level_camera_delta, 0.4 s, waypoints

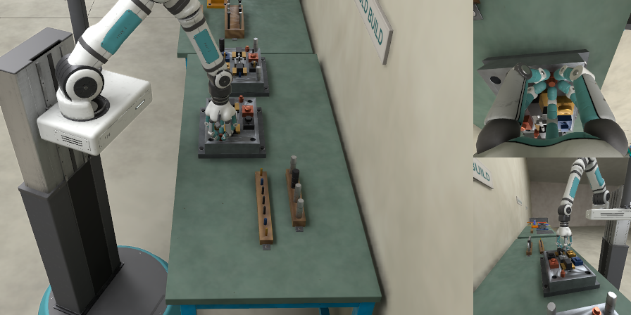R -43 1221 1592, 1 100 2, -54 -1 84, 22, tips 0 -20 145, 17 -5 146, 11 15 145, -11 16 146, -19 -5 145. Base. Camera 2164, 1 64 77, 100 -1 0

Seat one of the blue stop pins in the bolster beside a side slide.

R499478500500500500514t500494502i508498501m505507500r496505501l495497502 B500500500
